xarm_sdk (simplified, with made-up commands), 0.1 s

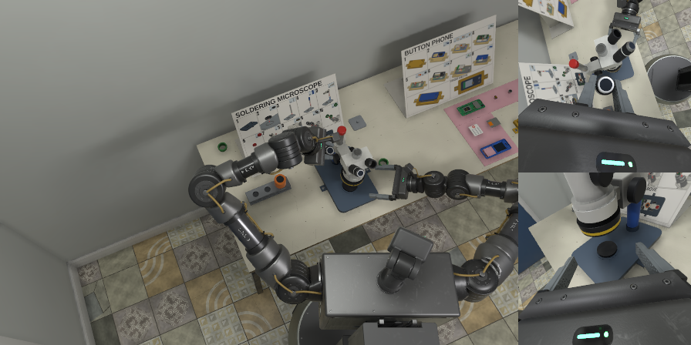R 490 -56 94, 24 89 -38, 97 -25 2, 106. L 471 137 377, 26 -51 -82, -93 9 -35, 30. Base. Camera -236 277 1704, 43 6 -90, 1 -100 -6
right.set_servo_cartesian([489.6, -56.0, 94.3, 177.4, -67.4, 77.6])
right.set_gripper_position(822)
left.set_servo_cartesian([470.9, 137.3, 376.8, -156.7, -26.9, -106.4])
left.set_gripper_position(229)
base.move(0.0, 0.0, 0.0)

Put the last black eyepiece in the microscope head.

right.set_servo_cartesian([489.5, -56.2, 94.6, 177.4, -67.4, 77.6])
left.set_servo_cartesian([461.9, 76.4, 370.6, -151.9, -22.7, -109.9])
left.set_gripper_position(143)
